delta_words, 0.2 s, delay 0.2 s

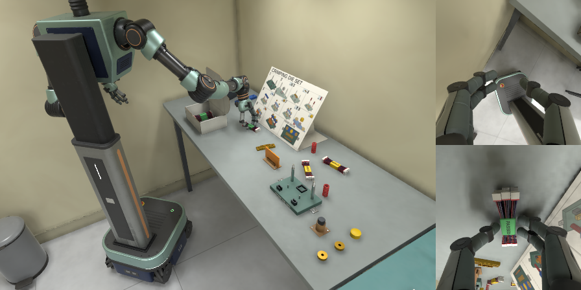R 105 793 1332, 19 96 -22, 76 0 65, 28, tips 0 -23 146, 12 23 146, -12 22 147. L -626 690 1548, 37 92 14, 78 -22 -59, 38, tips 0 28 145, 12 -27 147, -12 -27 146. Base. Camera 815, -5 56 83, 100 9 0

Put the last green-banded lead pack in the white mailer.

R right 0 close 21t500503499i500493500m500498499 L right 0t500500500i500499500m500500500 B500500500
